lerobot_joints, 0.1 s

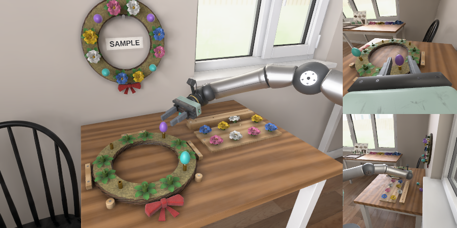R joints 18 72 14 45 68 71 67, 815 43 87, 36 90 -25, 93 -36 2, 43. Torso joints 410. Base. Camera 483 645 454, 42 -79 -45, -88 -47 0
{"j1.pos": 18.1, "j2.pos": 71.9, "j3.pos": 14.5, "j4.pos": 44.7, "j5.pos": 67.6, "j6.pos": 70.8, "j7.pos": 66.5, "grip.pos": 39, "t1.pos": 409.8, "forward.pos": 0.0, "left.pos": 0.0, "turn_left.pos": 0.0}

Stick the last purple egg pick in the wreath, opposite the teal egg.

{"j1.pos": 19.2, "j2.pos": 66.1, "j3.pos": 11.3, "j4.pos": 50.4, "j5.pos": 64.7, "j6.pos": 66.4, "j7.pos": 62.5, "grip.pos": 39, "t1.pos": 409.8, "forward.pos": -0.1, "left.pos": -0.1, "turn_left.pos": 0.0}
